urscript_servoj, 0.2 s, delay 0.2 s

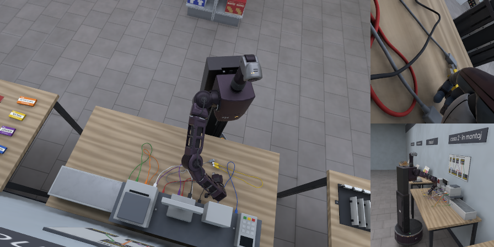R joints 68 19 -114 64 120 -74 -153, 396 -64 801, -1 25 -97, -100 -3 0, 19, tips 14 17 90, 14 62 91, 5 36 62, -8 34 55, -18 33 50. Torso joints 752. Base. Camera 631 -369 2210, -42 10 -90, 11 99 6
servoj([1.1794, 0.3294, -1.9927, 1.1114, 2.0998, -1.2858, -2.6649])
rq_move(194)
set_thumb([0.014, 0.017, 0.090])
set_index([0.014, 0.062, 0.091])
set_middle([0.005, 0.036, 0.062])
set_ring([-0.008, 0.034, 0.055])
set_little([-0.018, 0.033, 0.050])
set_torso([0.752])
set_base([0.000, 0.000, 0.0000])

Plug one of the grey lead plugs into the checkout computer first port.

rq_move(217)
set_thumb([0.014, 0.022, 0.090])
set_index([0.014, 0.057, 0.091])
set_middle([0.006, 0.037, 0.062])
set_base([0.000, 0.000, 0.0001])
